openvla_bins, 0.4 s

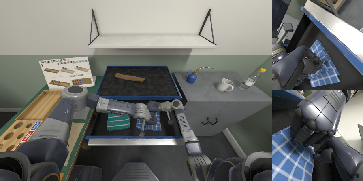R 82 161 718, -35 38 86, -93 -27 -26, 0, tips 16 39 126, 22 54 127, 3 50 127, -13 47 122, -27 49 109. L 77 232 648, -25 45 86, -97 -18 -18, 0, tips 14 -39 125, 22 -52 126, 4 -52 126, -13 -46 122, -28 -49 110. Base. Head 0 46. Camera 1518, 0 -70 -72

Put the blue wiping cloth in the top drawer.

122 127 127 128 128 128 0 128 128 127 128 128 128 128 128 128 128 128 128 128 128 128 119 129 125 128 128 128 0 128 128 128 128 128 128 128 128 128 128 128 128 128 128 128 128 128 128 128 128
